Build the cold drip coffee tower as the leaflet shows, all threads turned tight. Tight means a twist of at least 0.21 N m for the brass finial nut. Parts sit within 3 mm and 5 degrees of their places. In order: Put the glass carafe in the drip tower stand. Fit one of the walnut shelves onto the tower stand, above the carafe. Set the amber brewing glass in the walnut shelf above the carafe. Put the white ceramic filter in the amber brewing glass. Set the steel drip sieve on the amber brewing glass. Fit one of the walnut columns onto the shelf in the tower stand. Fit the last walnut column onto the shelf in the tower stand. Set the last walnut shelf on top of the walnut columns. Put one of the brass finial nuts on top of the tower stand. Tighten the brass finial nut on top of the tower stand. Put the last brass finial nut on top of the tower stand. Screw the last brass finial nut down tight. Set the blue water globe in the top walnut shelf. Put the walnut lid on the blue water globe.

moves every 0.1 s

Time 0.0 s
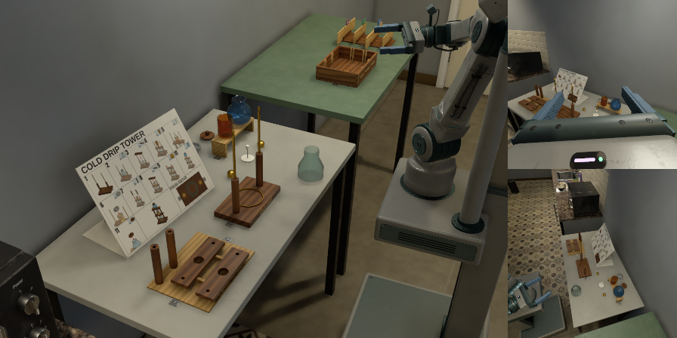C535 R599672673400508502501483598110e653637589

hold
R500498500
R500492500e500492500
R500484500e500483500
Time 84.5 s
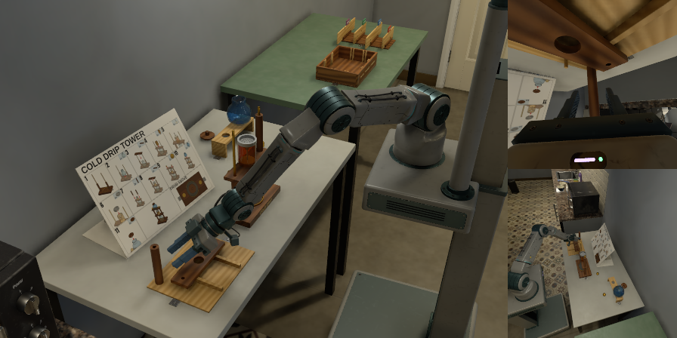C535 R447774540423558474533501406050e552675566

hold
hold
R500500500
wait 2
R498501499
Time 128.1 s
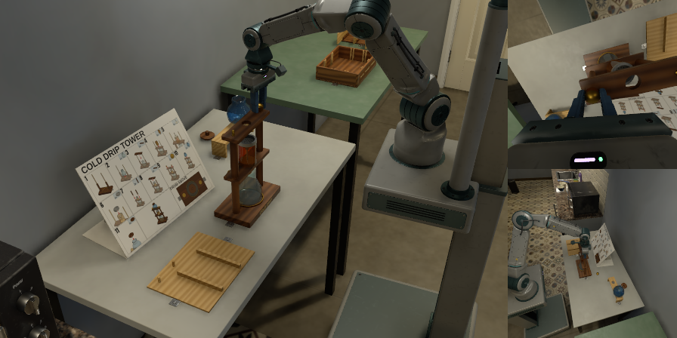C535 R507716644500600501431501427027e575625596

R500500500500560500500
R500500500500560500500e489517478
R500500500500559500500
R500500500501559500500
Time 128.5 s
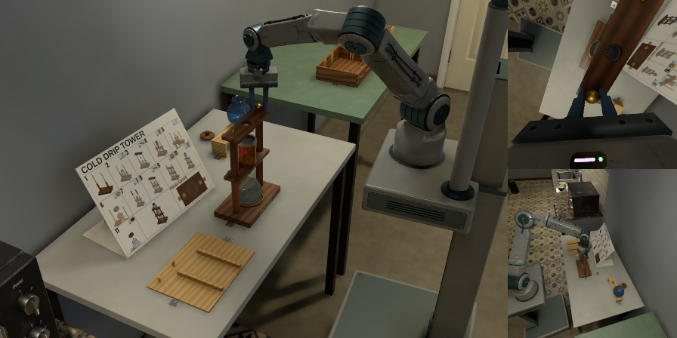C535 R508716644500600500400500505027e570632587

R500500500501560500500e488521479
R500500500500560500500
R500500500500560500500e487523482
R500500500500560500500
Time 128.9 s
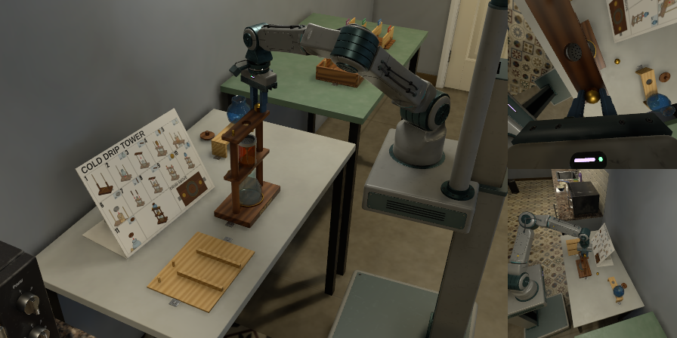C535 R508716644500600501439500579027e566640579

R500500500500557500500
R500500500500541500500e491518490
R500500500500524500510
R500500500500510500500
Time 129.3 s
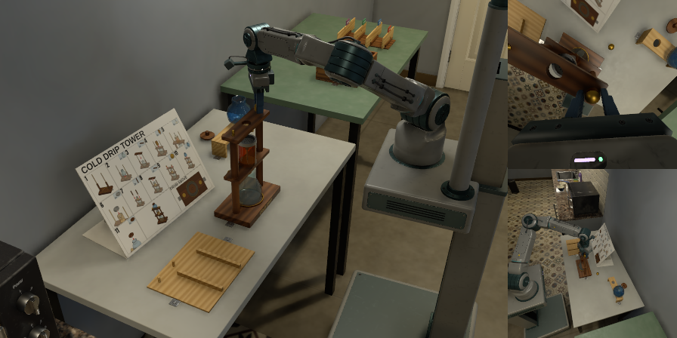C535 R507716644500600501487500599037e562648575

hold
hold
R501501501500496499500
R501500501500477500500
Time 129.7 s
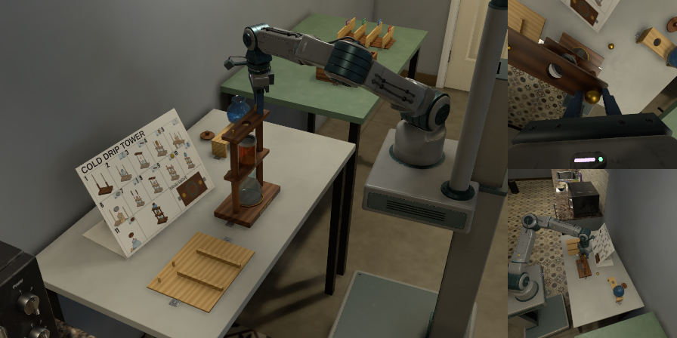C535 R508716644501600501482500598037e562648575

R500500501500456500500
R500499500500445500500e510480513
R500500500500443500500
R500500500500443500500
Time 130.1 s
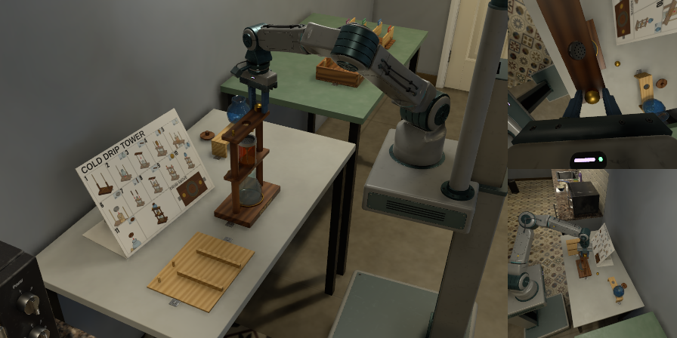C535 R507716644501600501418500557037e566640580

R501500500500443500500e511480517
R500499501500443500500
R500500500500443500500
R500499500500443500500e510483519
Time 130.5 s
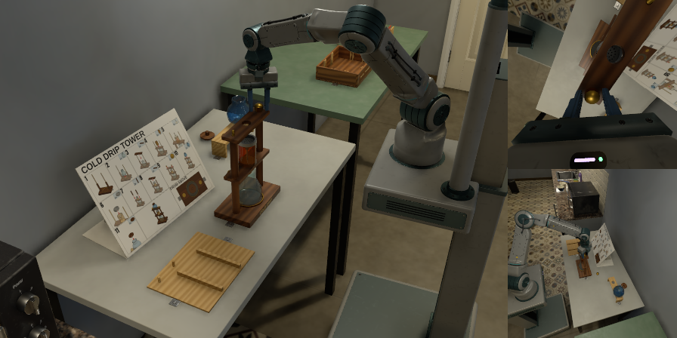C535 R508716644501600501402501478037e571631588

R501499500500443500500
R500500500500443500500
R500500500500443500500e508488519
R500500501499443500500
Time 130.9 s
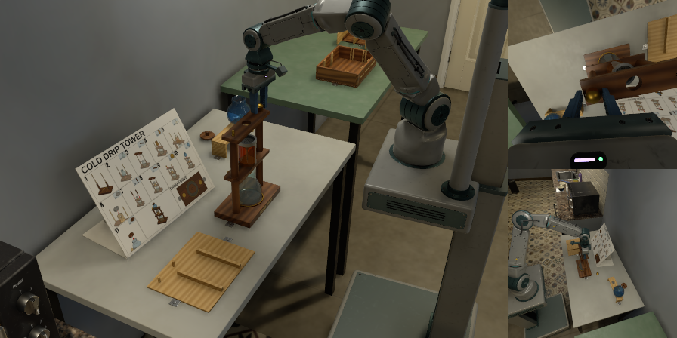C535 R508716644500600501450501413037e575625596

R500500500500443500500
R500499500500443500500e506492517
R500499500500443500500
R500500499500443500500
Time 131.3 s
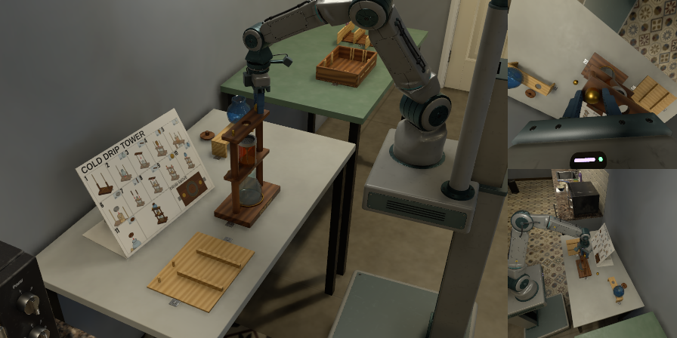C535 R507716644500600501530501405037e577622604

R500500500500443500500
R500500501500443500500e504496514
R500500500500442500500
R500500500500442500500
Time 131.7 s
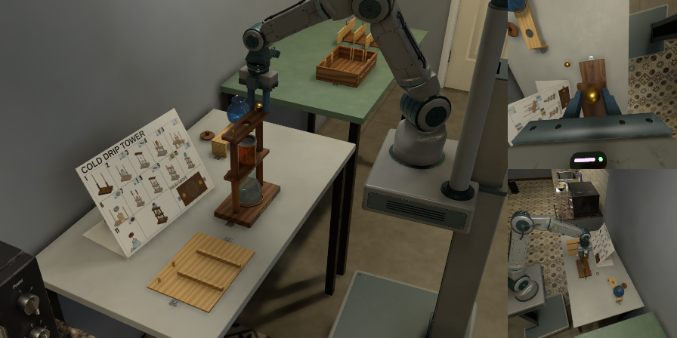C535 R507716644500600501591500458037e580619610

R500500500500443500500
R500499501500443500500e503497511
R500500500500443500500
R500500500500443500500
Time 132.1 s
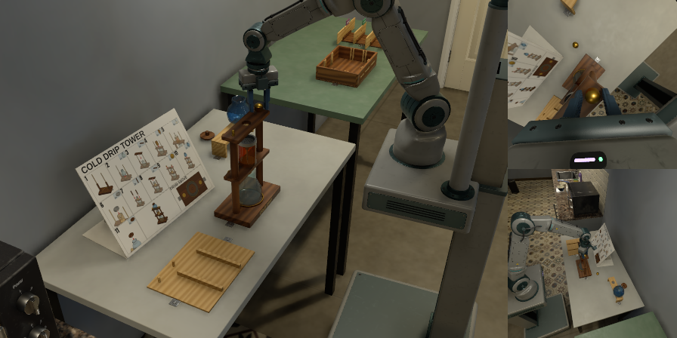C535 R507716644500600501592499539037e581618616

R501500500500447500485
R500500500500466500500
R500500500500487500500
hold
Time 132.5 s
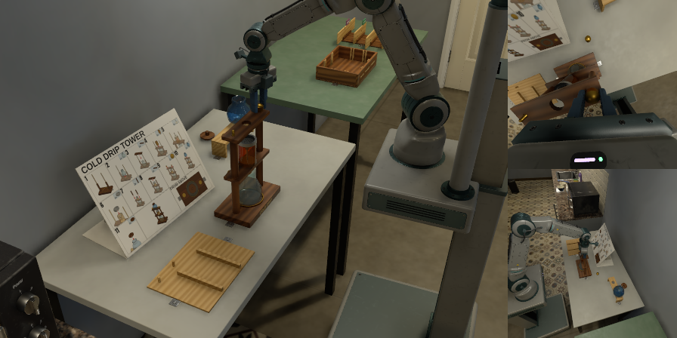C535 R507716644500600501569499572027e582617619

hold
hold
R500500500500525500500e498501492
R501500500500549500500
R501500500500560500500
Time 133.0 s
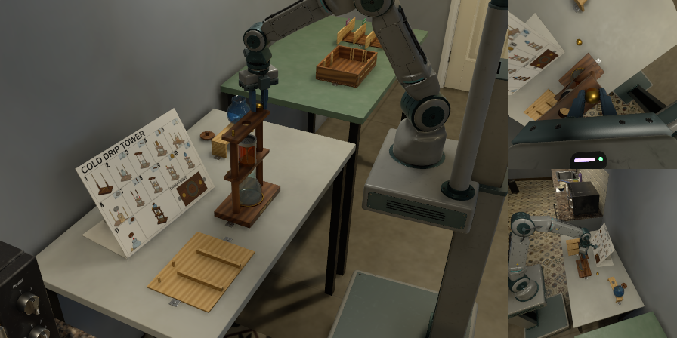C535 R507716644500600501594499535027e581618617

R500500500500560500500
R500500500500561500500e495504485
R500500500500561500500
R500500500500561500500
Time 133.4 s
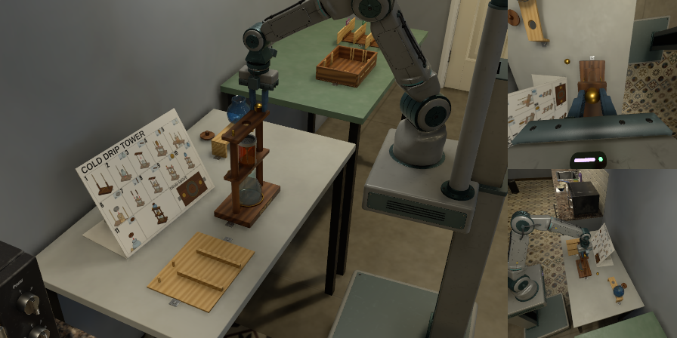C535 R508716644500600501587500450027e580619611

R500500500500561500500e495505484
R500500500500561500500
R500500500500561500500
R500500500500561500500e493508481
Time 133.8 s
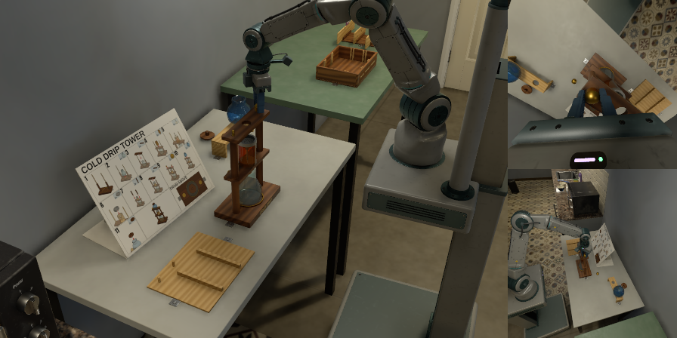C535 R508716644500600500516500401027e578621605

R500500500500561500500
R500500500500561500500
R500500501500560500500e491512479
R500500501500560499500
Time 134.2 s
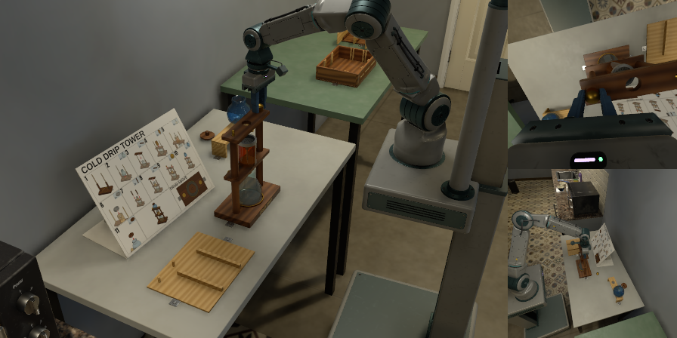C535 R508716644500600500435500424027e575625596

R500500501501561499500
R500500501501561500500e490516478
R500500501501561500500
R500500501500561500500
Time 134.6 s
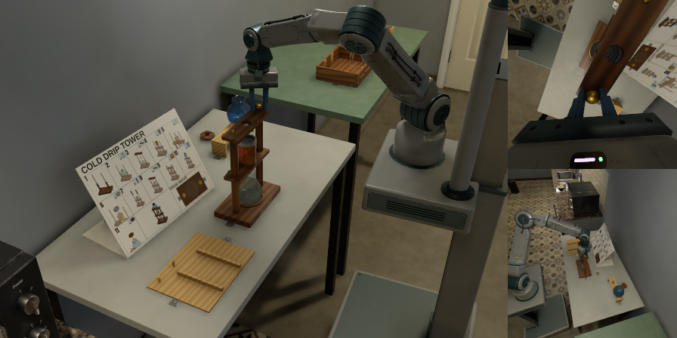C535 R508716644500600501400500503027e571632588

R500500501500561500500e487521479
R500500501500561500500
R501500501501561499500
R501500501500561499500e487525483
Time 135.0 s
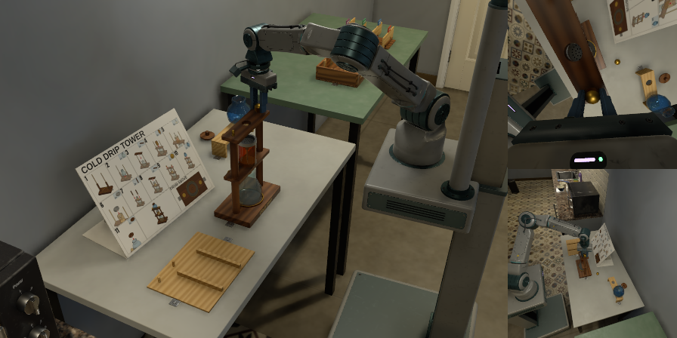C535 R507716644500600501439500579027e566640580

R501500501500558500500
R501500501500542500500
R501500501501524500510
R501500501501510499500
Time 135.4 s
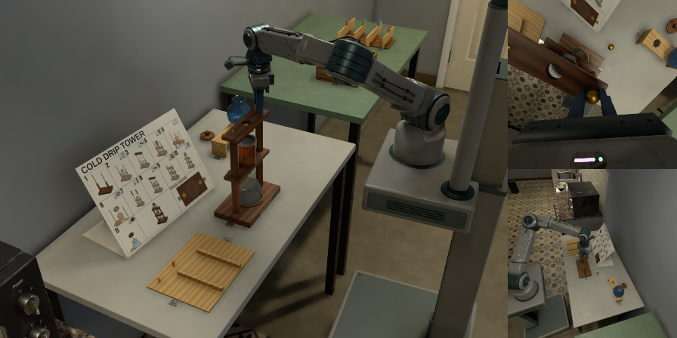C535 R508716644500600501487499599037e562647575

R501500500500503499500
R500501500
R500501500500496500500
R500500500500477500500
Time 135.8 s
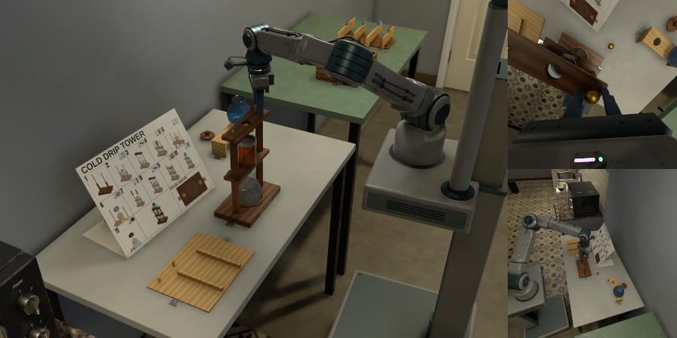C535 R508717644501600501482499598037e562647575

R500500500500456500500e508484509
R500499501500445500500
R500500501500443500500e511480514
R500499500500443500500
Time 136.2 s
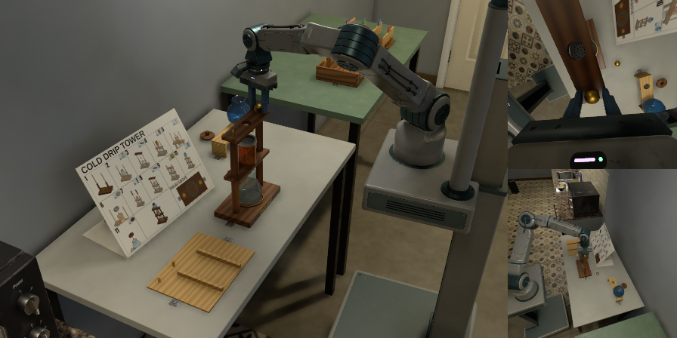C535 R507717644501600501418500558037e566640580

R501499500500443500500e511480517
R501499500499443500500
R500500500499443500500e510482519
R500500500500443500500
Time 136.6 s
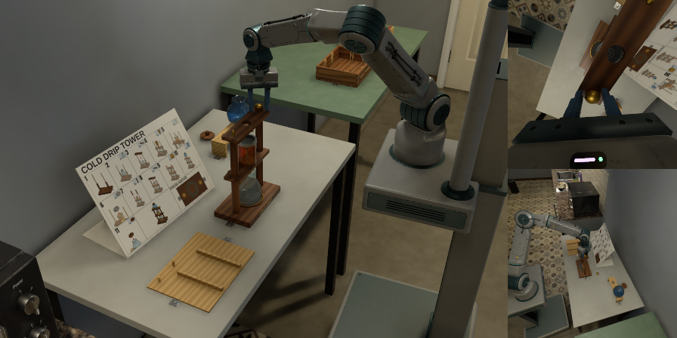C535 R508716644500600501402501479037e570631588

R500500500500443500500
R500500500500442500500e509486520
R500499501500442500500
R500500500500443500500
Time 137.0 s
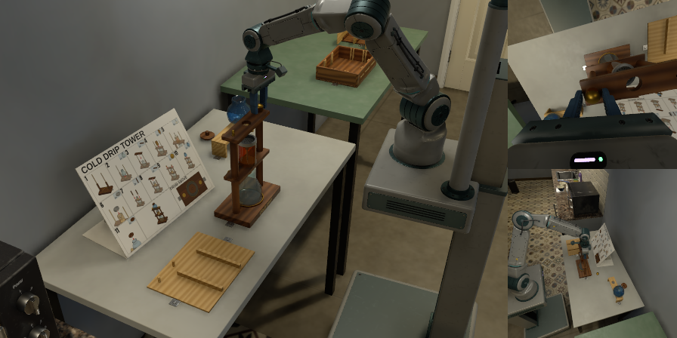C535 R507717644500600501450501413037e574625596

R500499500500443500500e507491518
R500500500500443500500
R500500500500443500500
R500500500499443500500e505493516
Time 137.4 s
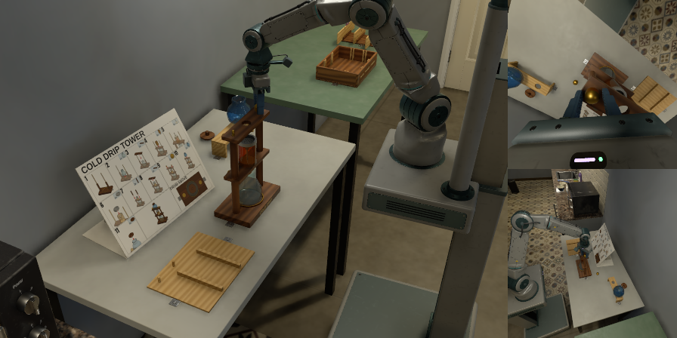C535 R508717644500600501530501405037e578622604

R500499501500443500500
R500500500500443500500
R501500500500443500500
R501500501500443500500e504497512
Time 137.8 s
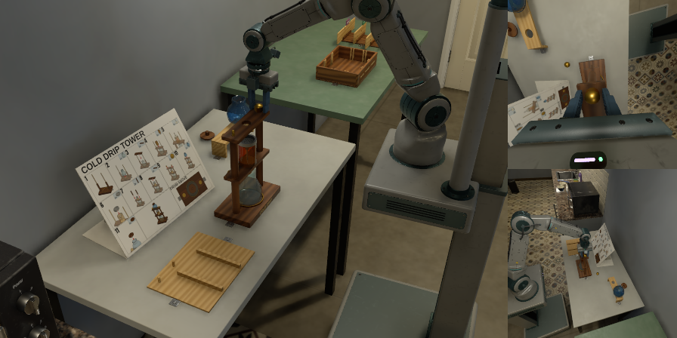C535 R508717644500600501591500458037e580619611

R500500500500443500500
R499500499500443500500
R500499500500443500500
R500500501500443500500
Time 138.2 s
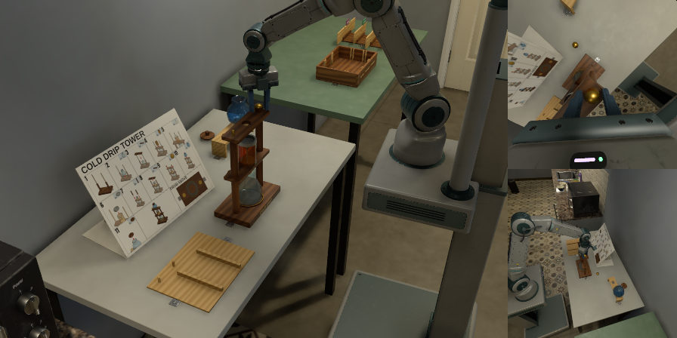C535 R507717644500600501592499539037e581618616

R500500500500447500479e502498509
R500500500500466500500
R501500500500487500500
R501500500
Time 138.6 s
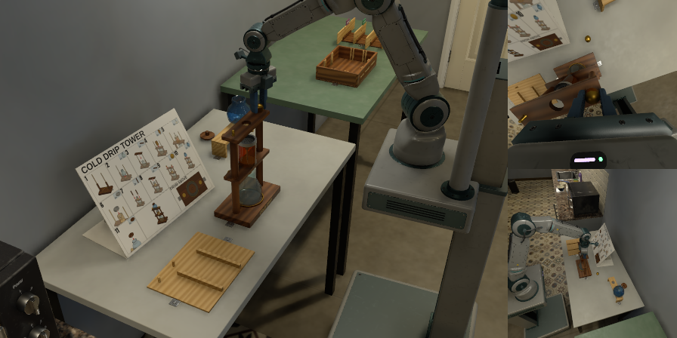C535 R507717644500600501569499572027e582618619

R501500500500504500500
R501500500500522500500
R501500500500542500500
R501500500500553500500e497503488
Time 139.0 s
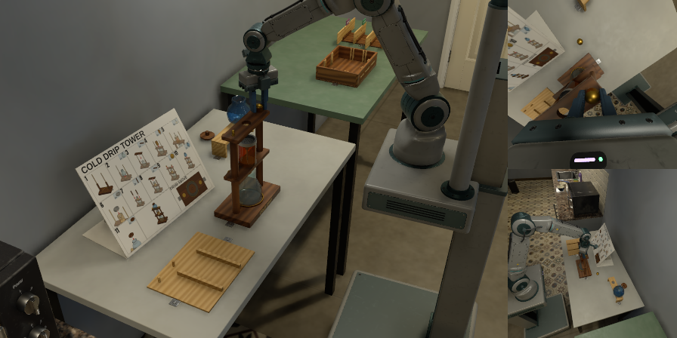C535 R507717644500600501592499539027e581618617

R501500500500555500500
R500500500500555500500
R500500500500555500500
R500500500500555500500e496503485
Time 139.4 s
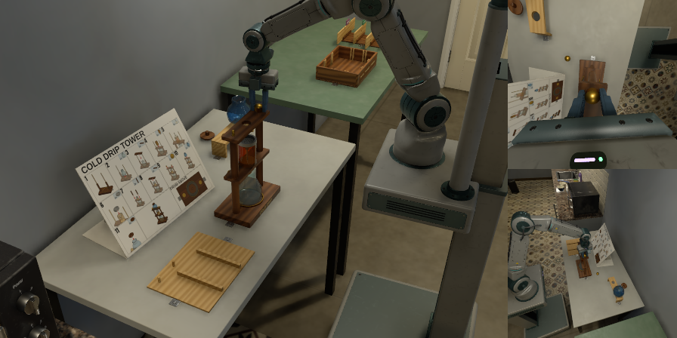C535 R508717644501600501592500462027e580619613

R500500500500555500500
R500500500500555500500
R500500500500555500500e495505484
R500500500500555500500
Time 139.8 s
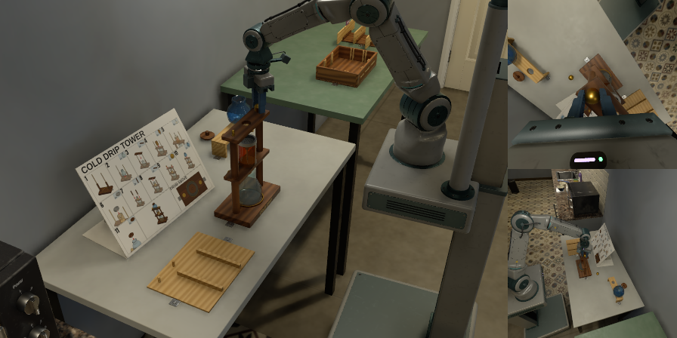C535 R508717644500600500537500407027e578621606

R500500500500555500500
R500500500500555500500
R500500500500555500500e493510481
R500500500500555500500
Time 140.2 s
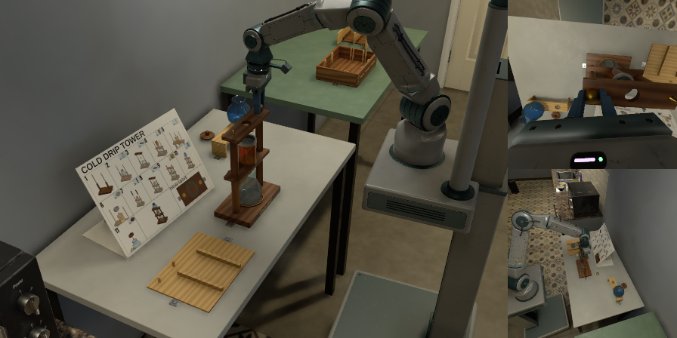C535 R508717644500600500459500409027e576624599

R500500501500554500500
R500500501500554499500e490512480
R500500501500553499500
R500500501501543500500
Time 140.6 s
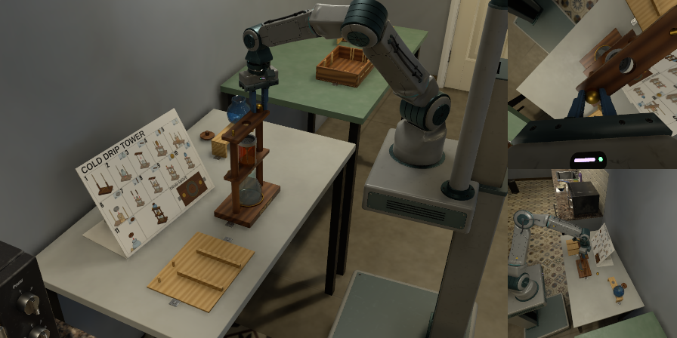C535 R508717644500600500408500462027e572628592

R500500501501530500500
R500500501500515500500
R500500501500505500500
hold
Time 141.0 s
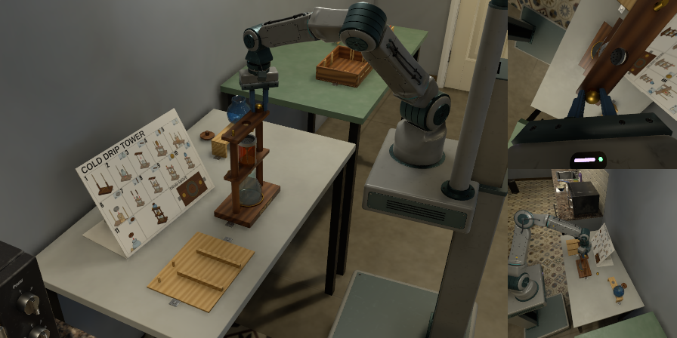C535 R508717644500600501402500481027e571630589

hold
R500500501500507500500
R500500501500514500500e496507493
R500500501500517500500
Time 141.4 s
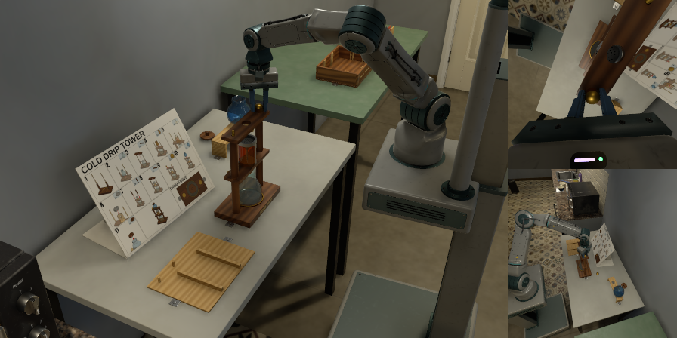C535 R508717644500600500400500493026e571631588

R500500501500517500500
R500500501500517500500
R500500501500517499500
R500500501500517499500
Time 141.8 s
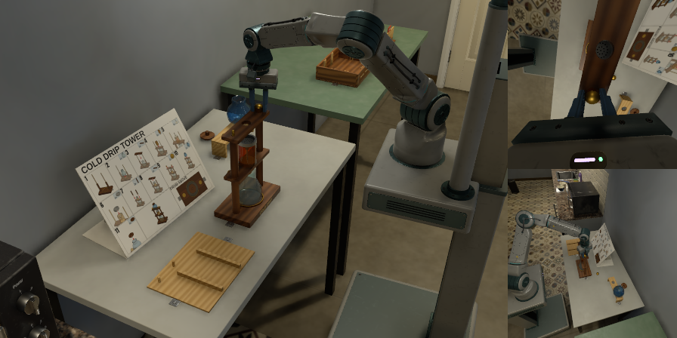C535 R507717644500600500401500517026e569634585

R500500501500517500500
R500500501500517500500
R500500501500517500500
R500500500500497500500
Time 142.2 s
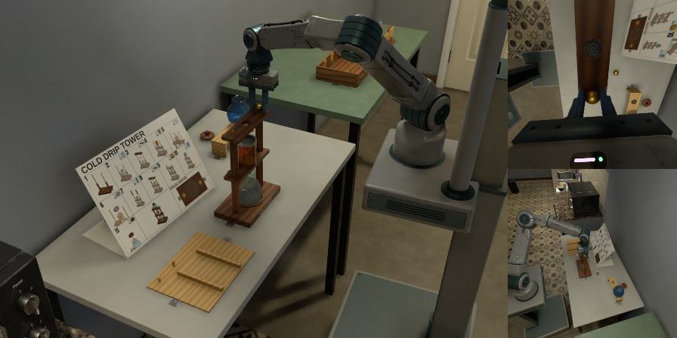C535 R507717644500600500407500537027e568636584

R500500500500491500500
hold
hold
hold
R500500501500503500500
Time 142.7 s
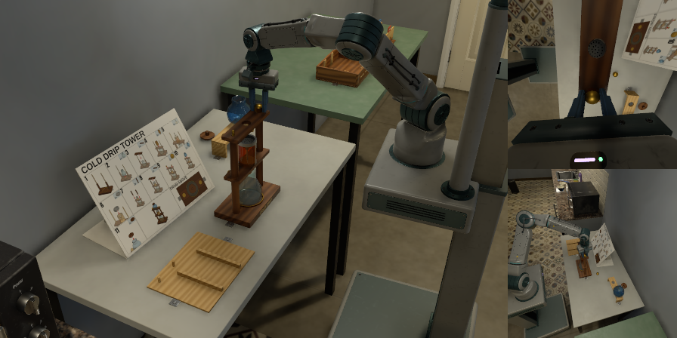C535 R507717644500600500404500529026e569635584

R500500501500506500500
hold
R500500500500503500500
hold
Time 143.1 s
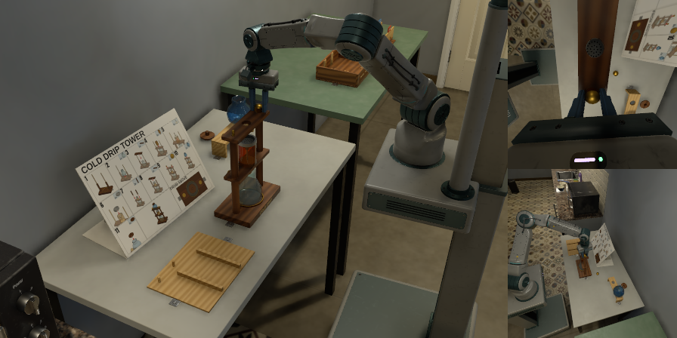C535 R508717644500600500406500533027e568635584

hold
R500500500500502500517
hold
hold
hold
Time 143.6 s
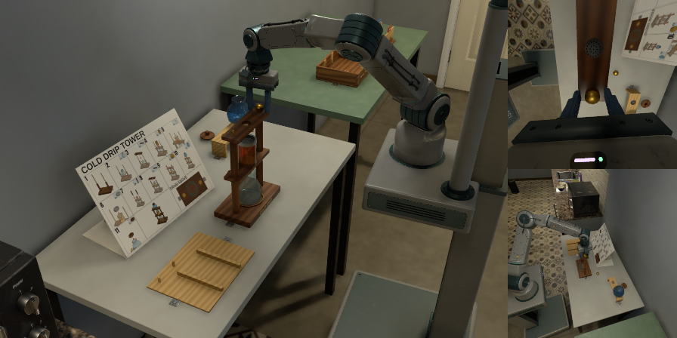C535 R507717644500600500406500535044e568635584

R500500500500500500500
hold
hold
R500498500
R500495501
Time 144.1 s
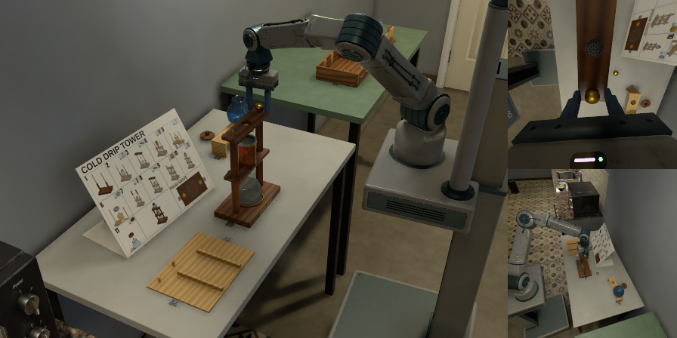C535 R507716644500600500406500535044e568635584

R501488501
R503483503502499500500
R508477508505496499500e509495496
R513475515509492498500
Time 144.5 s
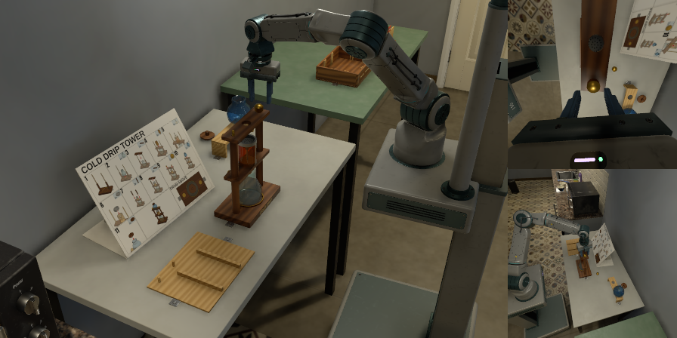C535 R510708646501600505405499531044e571633584

R518479523513487498500
R521487530517482498500
R520501535518476500500
R517514537518471502503
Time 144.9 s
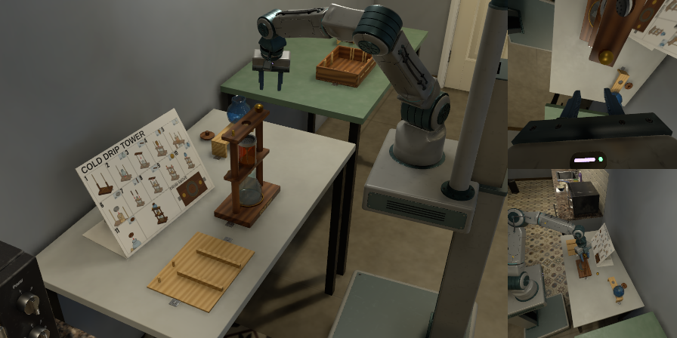C535 R517705659497596528400496502045e578629581

R512527537517467504500
R507534534515465505500
R503534528511469505500
R502529522508475505500
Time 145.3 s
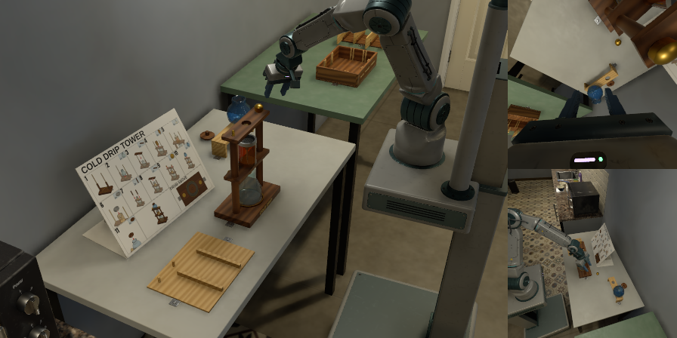C535 R520718672475589539410494456047e585621591

R501526519507477505500e508483549
R501521514506481504503e506487546
R501515510505488502500e506491538
R501510506503492502500e507493533
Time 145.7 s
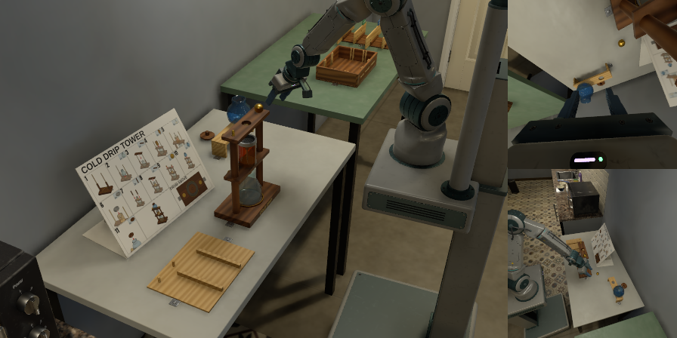C535 R521727677462584539423495436050e588615610

R500509505502492502500
R500508506502492501500
R501509506502492501500
R501509504502493501500
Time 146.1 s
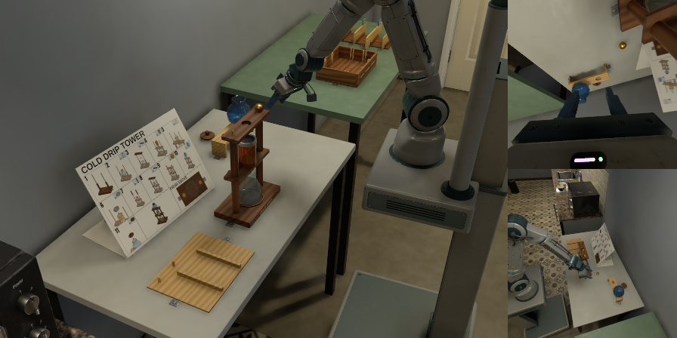C535 R521731680456582537431496428050e591613624

R501508505502493502500
R499508505502492502500
R499510506503491502500
R497517505503487502500
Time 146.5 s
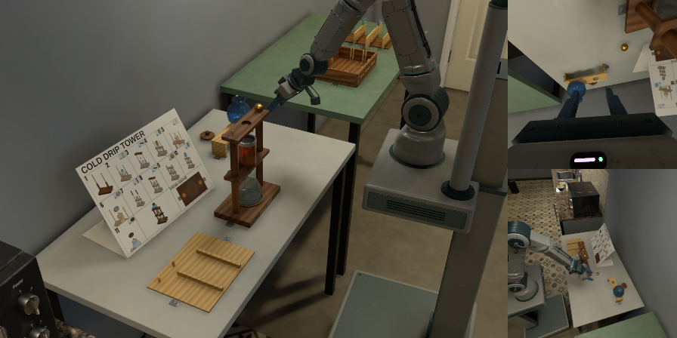C535 R521735682450580534441497419050e594614637

R494523504504484503500e496514543
R492526504504482505500e493518546
R486532497503480506500
R479539491502478506500
